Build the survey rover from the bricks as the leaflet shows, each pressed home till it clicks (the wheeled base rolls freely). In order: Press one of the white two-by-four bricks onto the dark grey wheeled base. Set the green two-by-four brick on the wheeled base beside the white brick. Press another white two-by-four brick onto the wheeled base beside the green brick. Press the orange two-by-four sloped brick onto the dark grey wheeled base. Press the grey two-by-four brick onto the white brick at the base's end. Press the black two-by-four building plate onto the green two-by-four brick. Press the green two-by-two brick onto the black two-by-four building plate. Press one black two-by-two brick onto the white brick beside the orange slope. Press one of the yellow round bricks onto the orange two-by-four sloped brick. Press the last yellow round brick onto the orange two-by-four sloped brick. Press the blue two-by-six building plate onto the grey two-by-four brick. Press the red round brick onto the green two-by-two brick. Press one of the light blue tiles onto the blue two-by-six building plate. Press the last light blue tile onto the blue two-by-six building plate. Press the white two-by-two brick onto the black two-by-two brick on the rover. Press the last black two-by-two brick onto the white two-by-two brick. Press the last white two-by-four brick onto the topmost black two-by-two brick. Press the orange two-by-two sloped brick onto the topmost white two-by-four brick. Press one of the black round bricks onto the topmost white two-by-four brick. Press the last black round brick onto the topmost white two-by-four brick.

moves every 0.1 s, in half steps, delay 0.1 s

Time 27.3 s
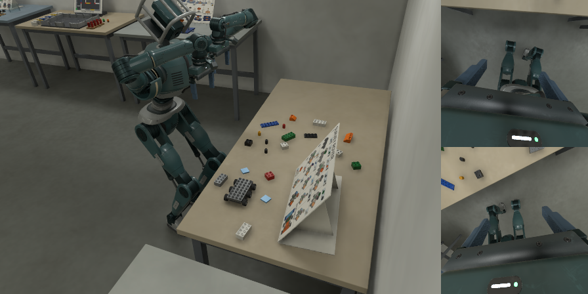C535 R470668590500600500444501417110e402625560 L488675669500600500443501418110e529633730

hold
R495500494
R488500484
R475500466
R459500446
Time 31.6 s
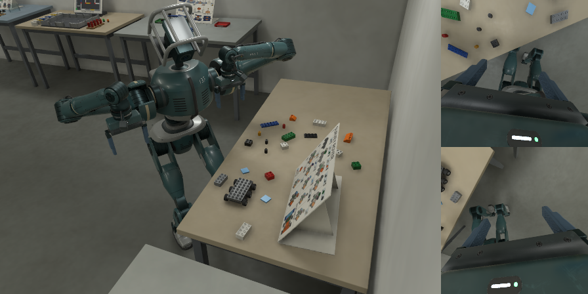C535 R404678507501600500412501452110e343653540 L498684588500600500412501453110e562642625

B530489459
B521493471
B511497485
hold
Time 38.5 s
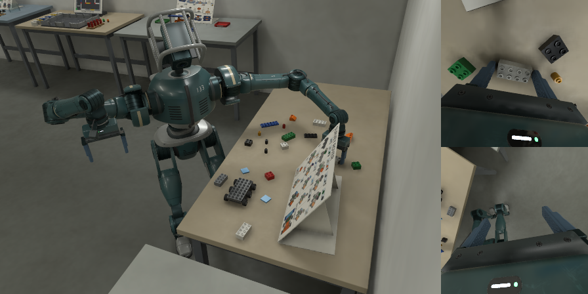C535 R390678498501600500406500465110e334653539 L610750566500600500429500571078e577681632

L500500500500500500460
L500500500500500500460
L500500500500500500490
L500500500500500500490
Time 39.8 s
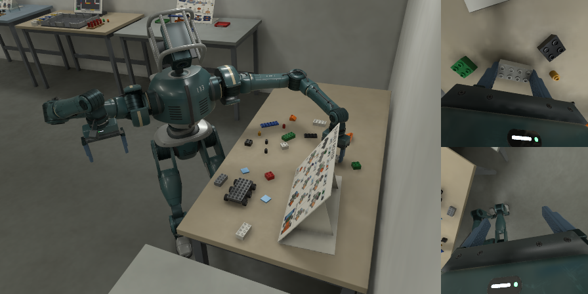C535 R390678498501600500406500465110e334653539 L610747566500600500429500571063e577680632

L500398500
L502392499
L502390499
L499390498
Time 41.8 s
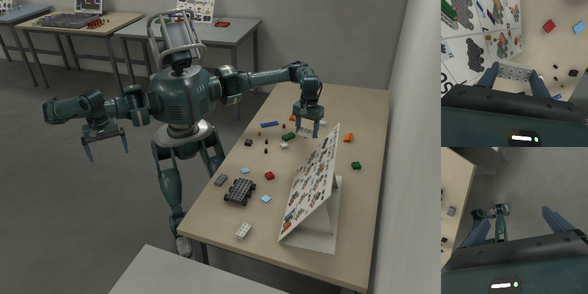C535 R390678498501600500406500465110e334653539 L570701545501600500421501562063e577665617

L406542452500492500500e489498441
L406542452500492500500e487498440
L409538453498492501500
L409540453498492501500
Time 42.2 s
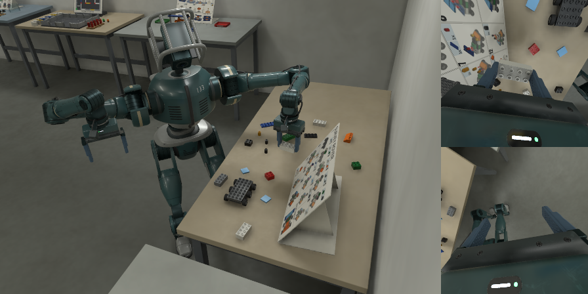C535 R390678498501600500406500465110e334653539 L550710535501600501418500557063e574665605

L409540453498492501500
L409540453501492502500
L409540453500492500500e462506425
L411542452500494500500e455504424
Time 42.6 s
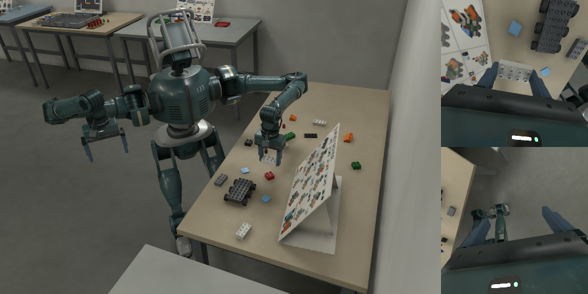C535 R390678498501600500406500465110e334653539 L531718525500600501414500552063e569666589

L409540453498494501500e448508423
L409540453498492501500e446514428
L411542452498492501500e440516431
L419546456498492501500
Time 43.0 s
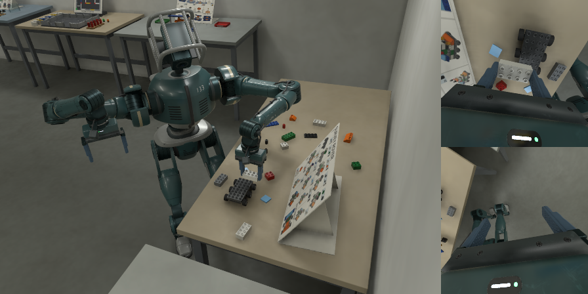C535 R390678498501600500406500465110e334653539 L512727514500600501412500547063e558668573

L433550466500494500500
L457546479
L481538489
L496524497498498501500
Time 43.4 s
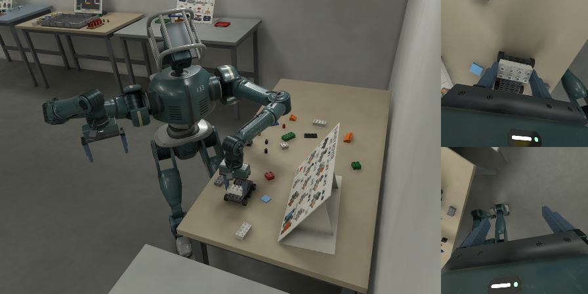C535 R390678498501600500406500465110e334653539 L498737507500600501410500543063e547673562

hold
hold
hold
hold
L499502503500502500500
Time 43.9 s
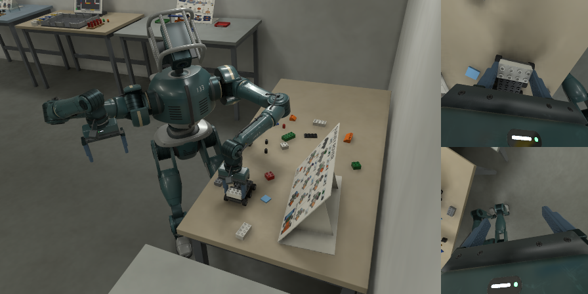C535 R390678498501600500406500465110e334653539 L497740507500600500409500542063e547674562

L500504504
L500504504
L501504502
hold
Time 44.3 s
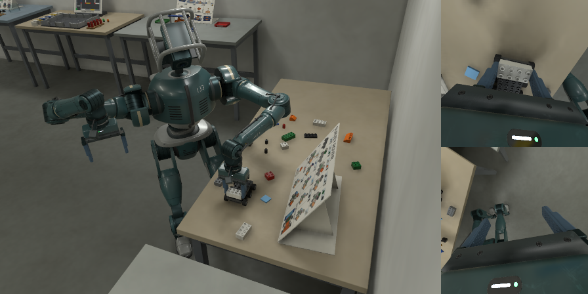C535 R390678498501600500406500465110e334653539 L497740507500600500410500543063e547675562

L500504500
L500504500
L500506500
hold
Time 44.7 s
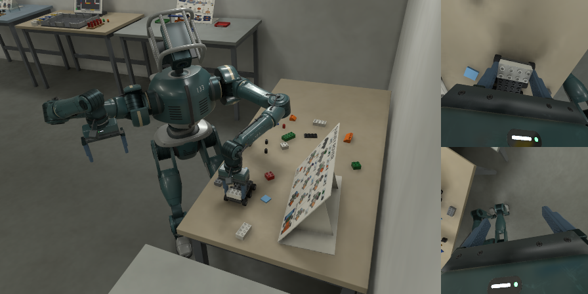C535 R390678498501600500406500465110e334653539 L497741507500600500410500543063e547675562

hold
L500508500
L501516502
L501522502502500499500
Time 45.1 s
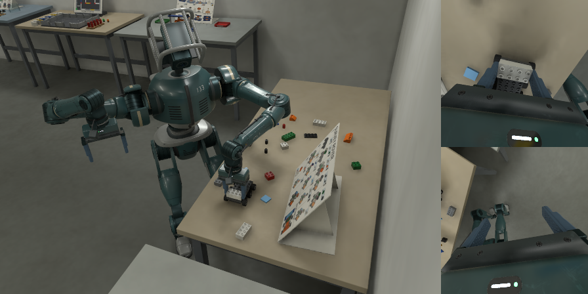C535 R390678498501600500406500465110e334653539 L497741507500600500410500543063e547675562

L501530502
hold
hold
L502516504
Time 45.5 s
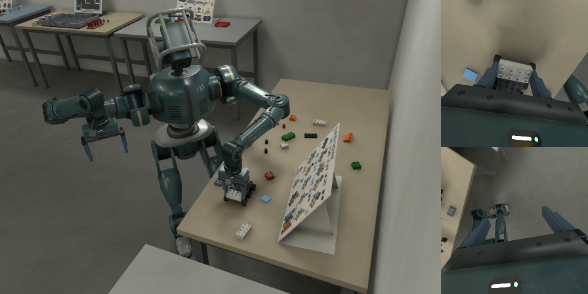C535 R390678498501600500406500465110e334653539 L497742507500600500410500543063e547676562

L502510504
L502506504
L502502504
hold
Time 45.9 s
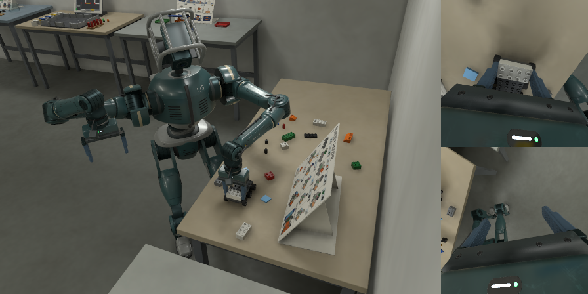C535 R390678498501600500406500465110e334653539 L497742507500600500410500543063e547676562

L500502500
hold
hold
L500502500500500500510
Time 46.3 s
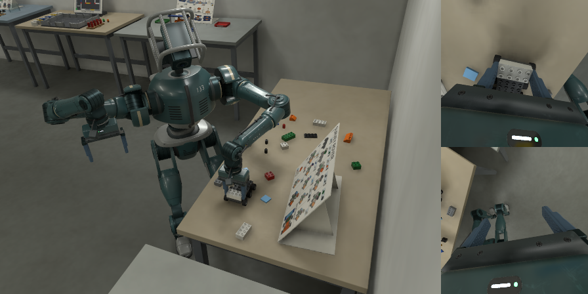C535 R390678498501600500406500465110e334653539 L497742507501600500410500543063e547676562

L500502500500500500506
hold
hold
hold
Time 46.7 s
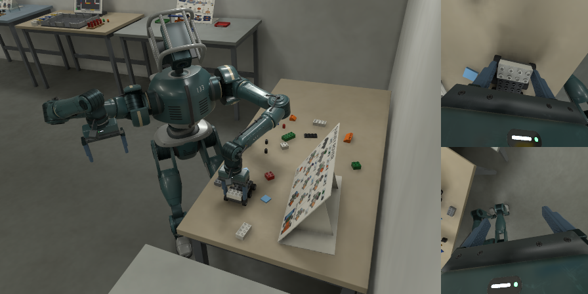C535 R390678498501600500406500465110e334653539 L497743507501600500410500543073e547676562

hold
L500498500
L500488500
L500472500
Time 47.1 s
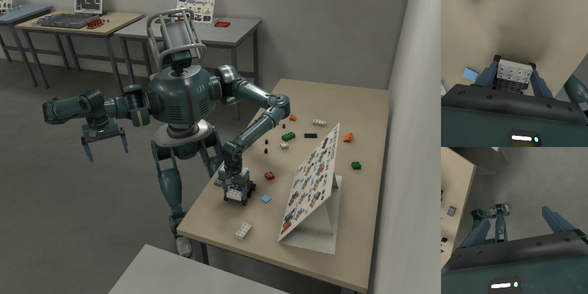C535 R390678498501600500406500465110e334653539 L497742507501600501410500543069e547676562

L504444503e505464506
L511422508500498500500
L537436527500488500500
L566470550501478502510
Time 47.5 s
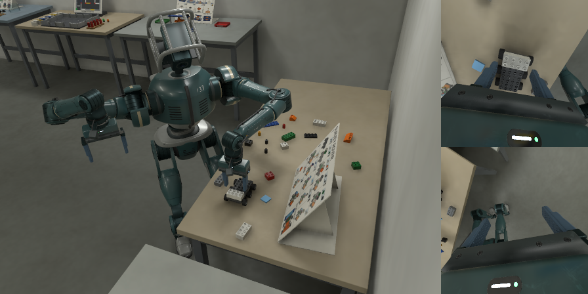C535 R390678498501600500406500465110e334653539 L499730509501600500409501542069e548670563

L585498566501474502500
L586510570502472499500
L582514574502472499500e563502585
L581514577500472500500e557502592
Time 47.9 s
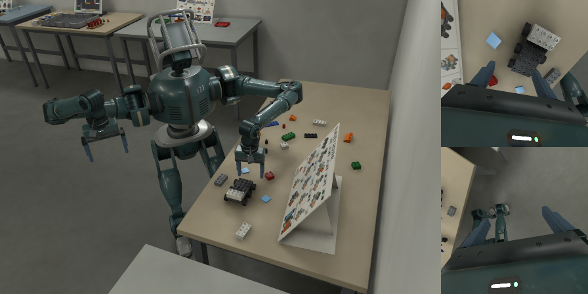C535 R390678498501600500406501465110e334653539 L516729522500600500403500523079e562669578

L578512580500472500500e551504598
L575512582503474501500
L569512584503474501500
L567514590500474500500
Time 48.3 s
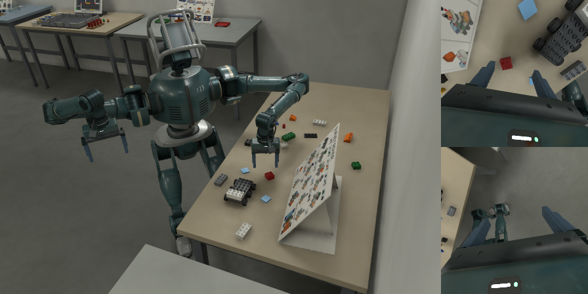C535 R390678498501600500406501465110e334653539 L530731537500600500400500506079e573670599

L564512592500474500500
L560512593500476500500
L555512596502476499500
L552512599503476501500
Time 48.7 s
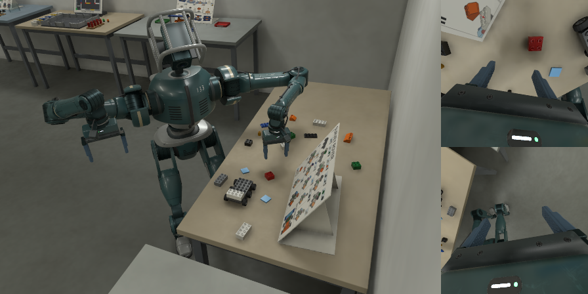C535 R390678498501600500406501465110e334653539 L545734559500600499401500485079e578674624

L548510601503478501500
L544510601500478500500
L540510603500480500500
L537510604500480500500e439520622
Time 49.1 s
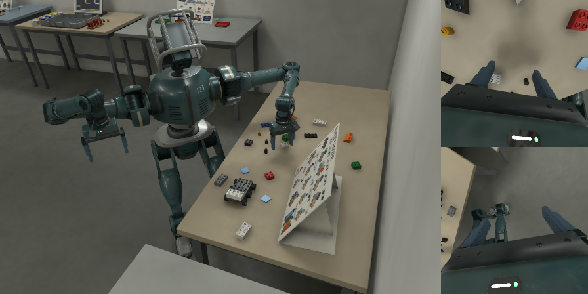C535 R390678498501600500406501465110e334653539 L555736580500600500405500469079e573678651

L537510606502480499500e429522616
L537510604502480499500e421520604
L535512601502480499500
L532514595500480500500
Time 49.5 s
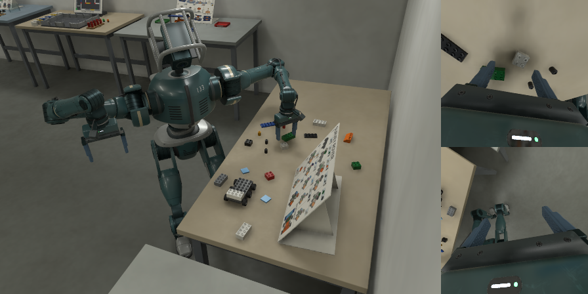C535 R390678498501600500406500465110e334653539 L563738603500600500410500456079e558682675

L523520571500486500500
L512524539502492499500
L507518514
hold
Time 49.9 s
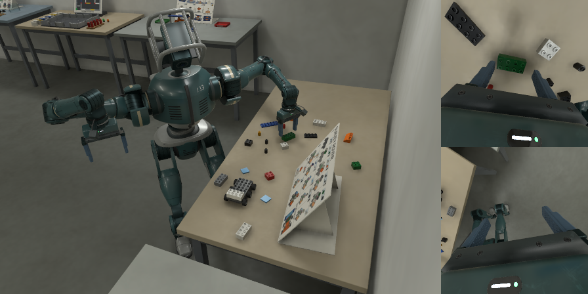C535 R390678498501600500406500465110e334653539 L567743615500600500415500448079e545682687

L500502500500500500500
hold
hold
L503510501e501508497
L506524504
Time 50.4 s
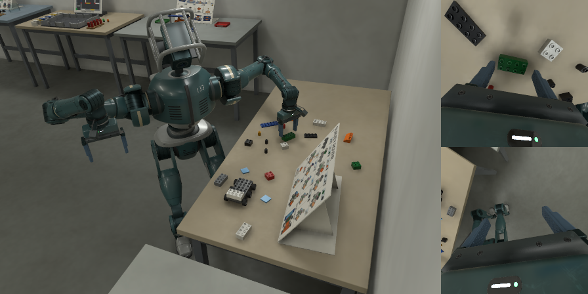C535 R390678498501600500406500465110e334653539 L567743615500600500415500448079e545682687

L506532504
L503530501
L500520500
hold
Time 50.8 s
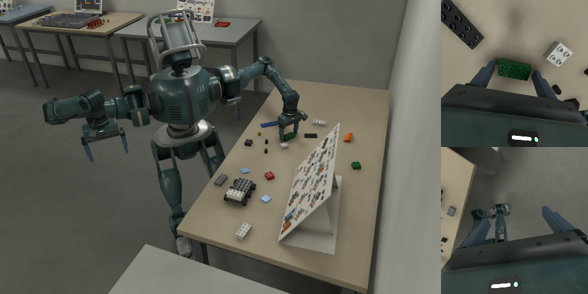C535 R390678498501600500406500465110e334653539 L568749616500600500415500448079e545683686

hold
L500500500500500500460
L500500500500500500460
L502500499500500500460
L502500499500500500460
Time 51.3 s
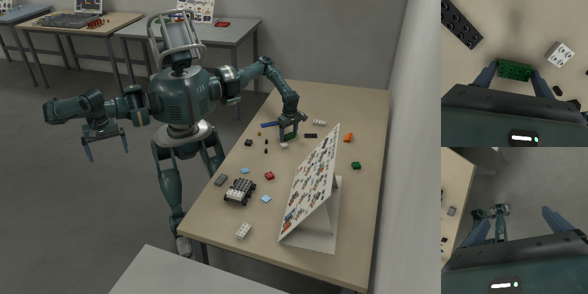C535 R390678498501600500406500465110e334653539 L568750616500600500415500448073e546682686

L500500500500500500490
L500500500500500500490
L500500500500500500490
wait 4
L499486498
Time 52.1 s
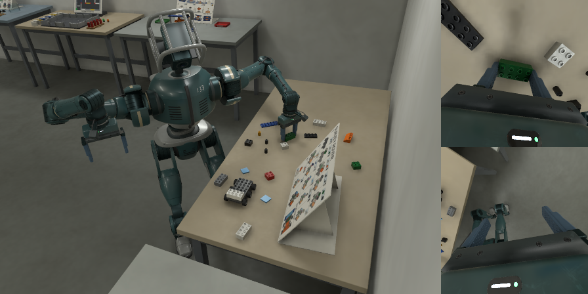C535 R390678498501600500406500465110e334653539 L568750616500600500415500448063e546682686

L497470495
L491458471500506500500e519504484
L481456442500512500500e545506463
L473468415502518499500e573500434
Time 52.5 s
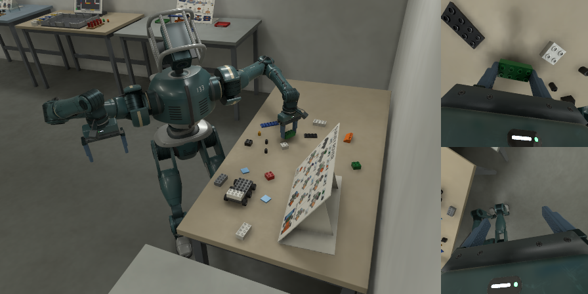C535 R390678498501600500406500465110e334653539 L567745614500600500414500449063e547683685

L469482402500520500500
L466492397500522500500
L465492395500522500500
L463492396500522500500
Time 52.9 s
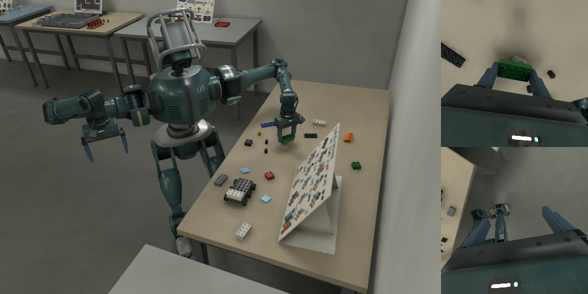C535 R390678498501600500406500465110e334653539 L562740597500600501409501460063e563681669

L462492396498522501500
L456492399498522501500
L453492403498524501500
L449490402498524501500
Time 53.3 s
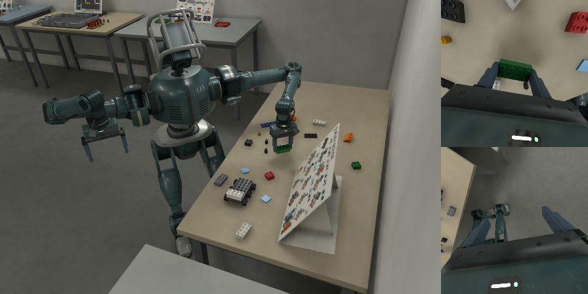C535 R390678498501600500406500465110e334653539 L553738572500600501403501477063e575677643

L445490404500526500500e507480375
L441490409500526500500e497474382
L436490413498526501500e487480384
L431490416498526501500e479486390
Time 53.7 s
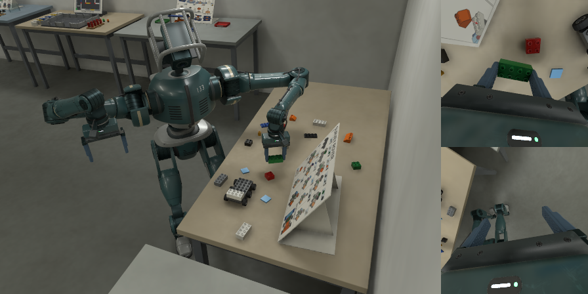C535 R390678498500600500406500465110e334653539 L543736554500600501400500493063e577672617

L427490417498528501500
L425492423499528498500
L420488425500528500500
L417490429498528501500
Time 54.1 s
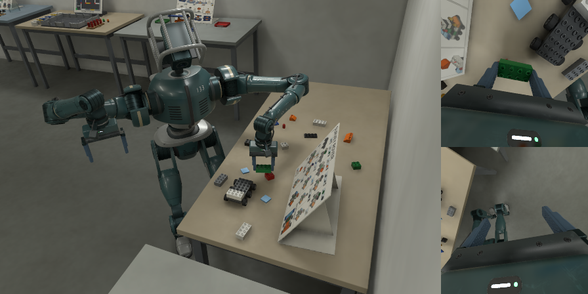C535 R390678498501600500406500465110e334653539 L526734534500600501401500516063e571670593

L414490432498528501500e443492412
L415492439498528501500e440490420
L422496444498526501500
L447508463498516501500
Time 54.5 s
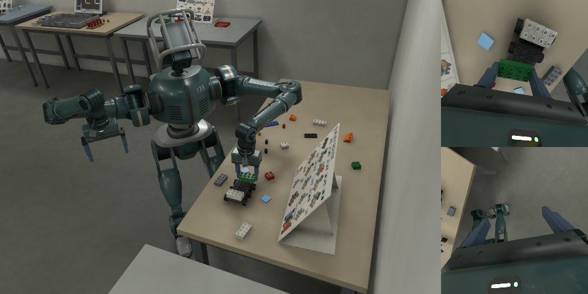C535 R390678498500600500406500465110e334653539 L508732520500600501407500536063e559668574

L471518481500508500500
L489514492
hold
hold
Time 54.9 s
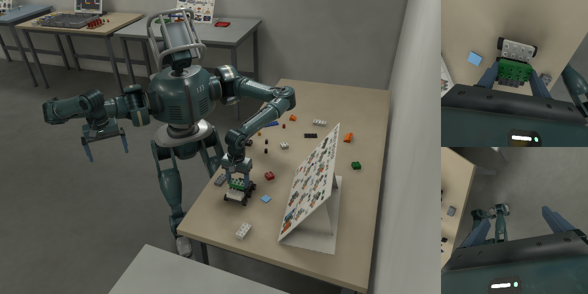C535 R390678498501600500406500465110e334653539 L500734515500600501410500543063e553670567

L503500501
hold
hold
L501500502
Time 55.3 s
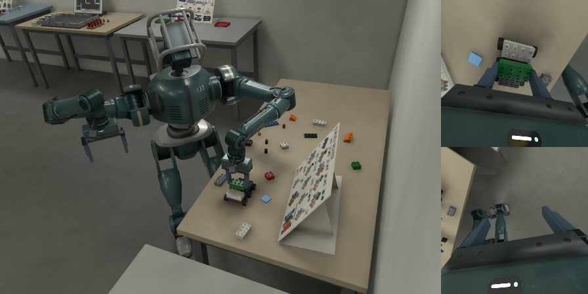C535 R390678498501600500406500465110e334653539 L501734515500600501410500543063e553670567

hold
hold
hold
L502512504500502500500
L503524505
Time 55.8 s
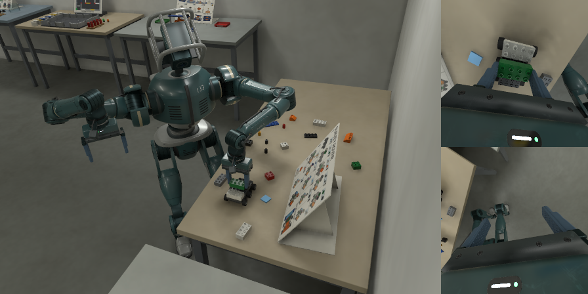C535 R390678498501600500406500465110e334653539 L501735515500600501410500543063e553670567

L502528504
L499524498
L499516498
L500508500
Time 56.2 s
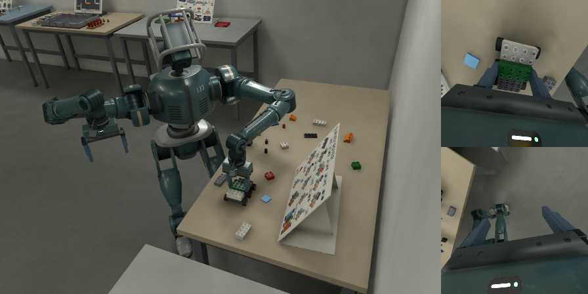C535 R390678498501600500406500465110e334653539 L501740515500600501410500544063e553673568

L500504500
L500504500
L500504500
L500504500
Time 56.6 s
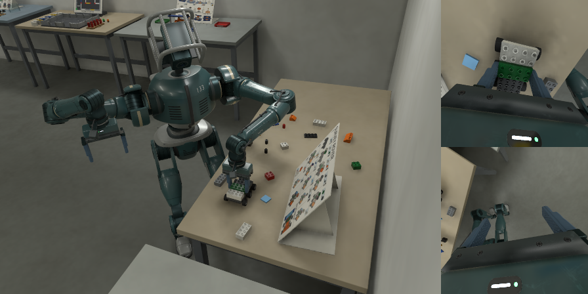C535 R390678498501600500406500465110e334653539 L501741515500600501410500544063e553673567

hold
hold
hold
hold
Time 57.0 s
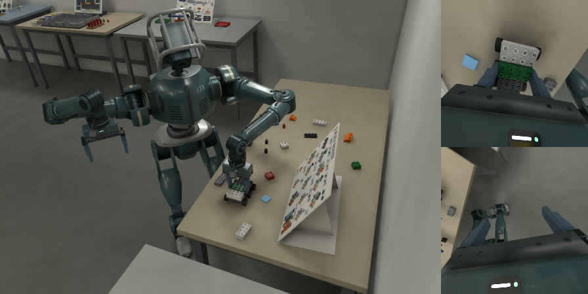C535 R390678498501600500406500465110e334653539 L501741515500600500410499544063e553674567

L500502500
L500500500
L500496500
L500494500
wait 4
L499498498
L499500498
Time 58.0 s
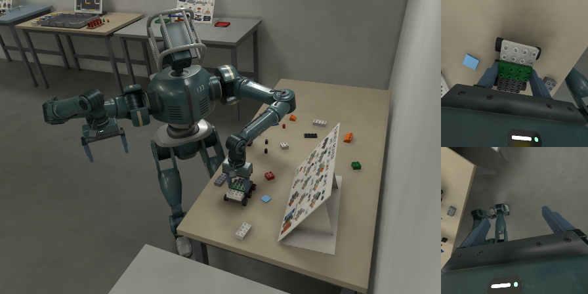C535 R390678498501600500406500465110e334653539 L501740515500600501410500544063e553673567

hold
L500504500
L500504500
L500506500
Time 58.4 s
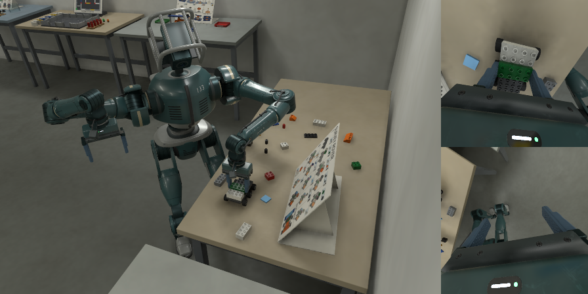C535 R390678498501600500406500465110e334653539 L501740515500600501410500544063e553673567

L500506500
hold
hold
L500508500
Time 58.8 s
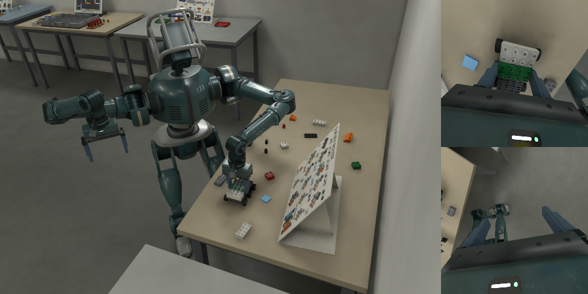C535 R390678498501600500406500465110e334653539 L501741515500600501410500544063e553674567

L500516500
L501524502500500500500
L501530502
L502532504
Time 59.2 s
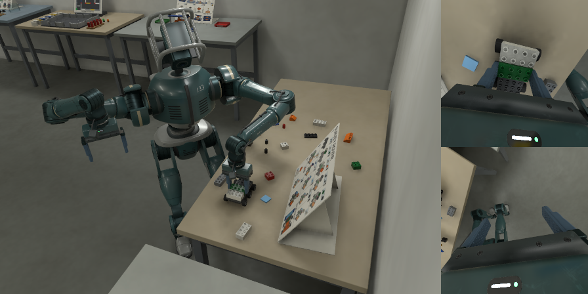C535 R390678498501600500406500465110e334653539 L501741514500600499410500544063e553674567

L502526504
L503518505
L503512505e500498500
L502506504e500496500
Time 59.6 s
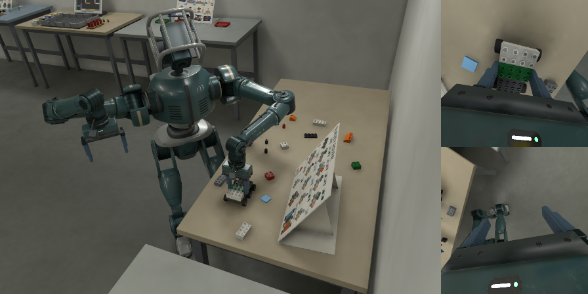C535 R390678498501600500406500465110e334653539 L501742514500600499410500544063e553675567

L501504502e496496497
hold
L500502500
hold
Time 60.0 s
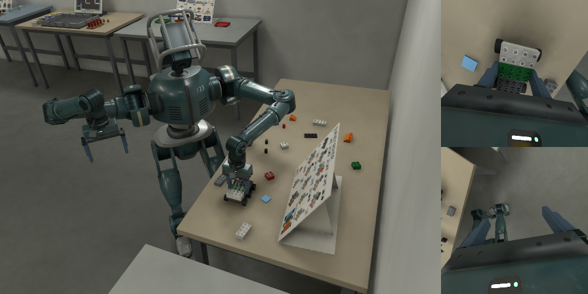C535 R390678498501600500406500465110e334654539 L501742515500600500410500544063e553673567

hold
hold
L500502500500500500512
hold
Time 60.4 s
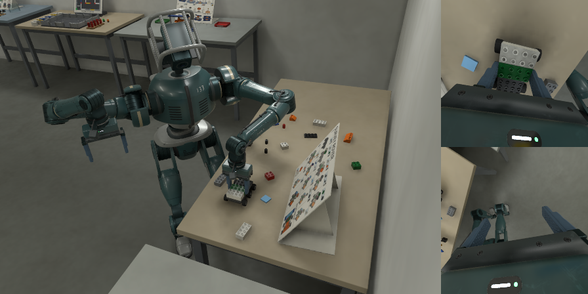C535 R390678498501600500406500465110e334653539 L501742515500600500410500544063e553673567

hold
hold
L500496500
L502482499
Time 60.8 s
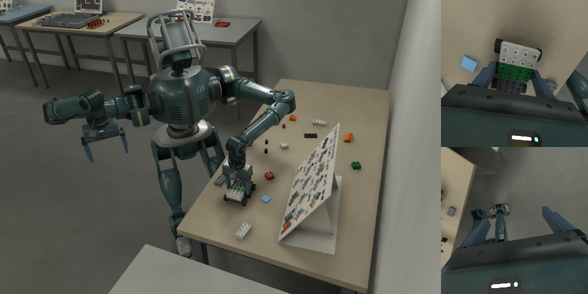C535 R390678498501600500406500465110e334653539 L501742515500600500410500544075e553674567

L503460501
L504430503
L511416515
L536438543
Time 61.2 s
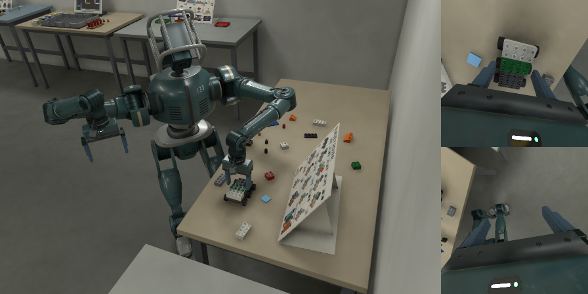C535 R390678498501600500406500465110e334653539 L501734515500600500410500544075e554670568

L560472569502500499504e557484568
L573496583e566496586
L574508586e564504596
L576512585501500502500e555510602
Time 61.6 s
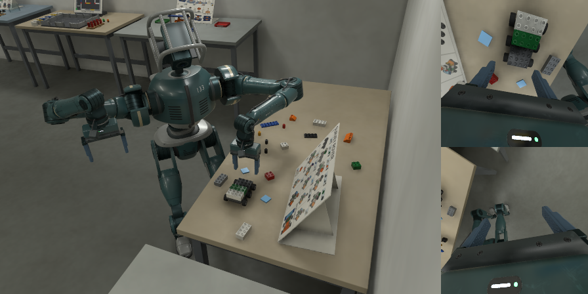C535 R390678498501600500406500465110e334653539 L512726527500600500410500544079e564666581

L576512585
L574510586
L575510588
L577512587
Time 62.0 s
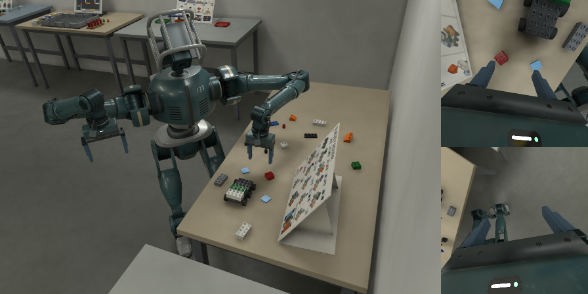C535 R390678498501600500406500465110e334653539 L528728546499600499410500544079e575669605

L577512587
L576510585
L575510584
L574510585
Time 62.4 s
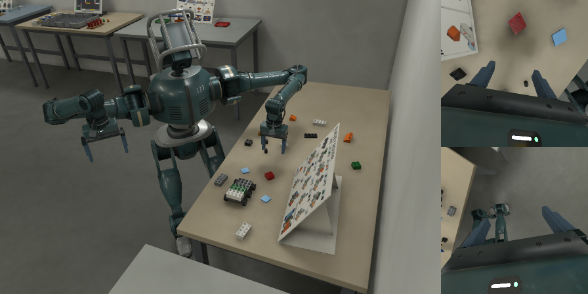C535 R390678498501600500406501465110e334653539 L544730564499600500410500544079e577674632

L574510586
L576510585
L576512585e452524598
L576512585502502499500e449526589
